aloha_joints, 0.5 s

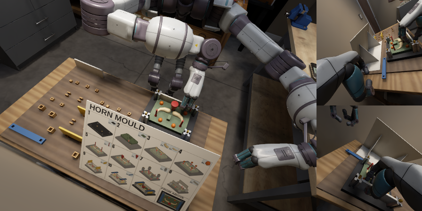R joints 136 18 -97 115 59 -100 110, 681 97 896, 6 -5 -100, 96 -26 7, 17, tips 21 39 154, 34 76 155, 9 76 155. L joints 121 40 -66 54 114 -83 -61, 930 301 956, 3 -13 -99, -26 96 -13, 8, tips 24 -38 133, 26 -79 135, 9 -54 93. Torso joints 276. Base. Camera 1135 -41 1494, -57 1 -82, -16 98 13
[2.113, 0.702, -1.153, 0.945, 1.992, -1.448, -1.067, 0.07, 0.024, -0.038, 0.133, 0.026, -0.079, 0.135, 0.009, -0.054, 0.093, 2.379, 0.308, -1.685, 1.999, 1.037, -1.737, 1.919, 0.14, 0.021, 0.039, 0.154, 0.034, 0.076, 0.155, 0.009, 0.076, 0.155, 0.276, 0.000, 0.000, 0.000]

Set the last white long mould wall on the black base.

[2.109, 0.702, -1.154, 0.946, 1.992, -1.446, -1.068, 0.07, 0.024, -0.037, 0.133, 0.026, -0.079, 0.135, 0.009, -0.054, 0.093, 2.431, 0.444, -1.639, 2.110, 1.093, -1.758, 1.873, 0.17, 0.021, 0.037, 0.154, 0.033, 0.078, 0.155, 0.009, 0.078, 0.155, 0.279, 0.000, 0.000, 0.000]
